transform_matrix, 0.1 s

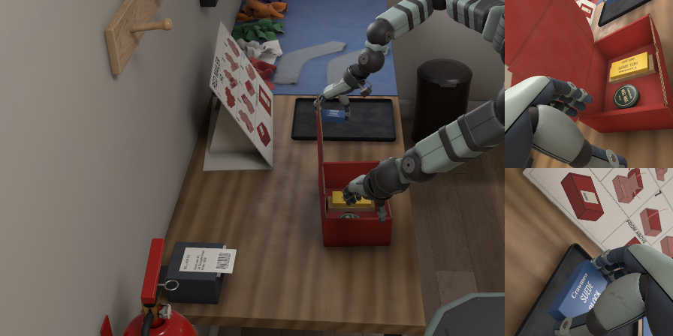R 507 -340 77, 0 -1 -100, 98 -21 0, 66, tips 12 1 105, 18 79 106, 3 80 105, -11 80 102. L 465 180 150, -10 -16 -98, -57 82 -7, 69, tips 12 2 105, 17 -80 106, 3 -80 105, -10 -81 102. Base. Camera 634 1405 1105, 5 -82 -57, -100 -3 -5
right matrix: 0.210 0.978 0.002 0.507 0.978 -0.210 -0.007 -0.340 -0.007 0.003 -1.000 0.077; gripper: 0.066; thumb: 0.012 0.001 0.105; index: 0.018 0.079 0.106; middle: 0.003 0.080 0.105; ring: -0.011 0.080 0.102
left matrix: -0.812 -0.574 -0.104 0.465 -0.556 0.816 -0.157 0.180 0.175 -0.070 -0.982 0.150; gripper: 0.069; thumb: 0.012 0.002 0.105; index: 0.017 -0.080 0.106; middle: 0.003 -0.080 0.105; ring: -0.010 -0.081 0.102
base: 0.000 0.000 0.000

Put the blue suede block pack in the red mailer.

right matrix: 0.053 0.999 0.002 0.503 0.999 -0.053 -0.006 -0.327 -0.006 0.002 -1.000 0.087; gripper: 0.051; thumb: 0.012 0.016 0.105; index: 0.017 0.071 0.106; middle: 0.003 0.079 0.105; ring: -0.010 0.077 0.102
left matrix: -0.812 -0.574 -0.103 0.464 -0.556 0.816 -0.159 0.180 0.176 -0.072 -0.982 0.150; gripper: 0.070; thumb: 0.013 0.002 0.105; middle: 0.003 -0.081 0.106; ring: -0.010 -0.080 0.102
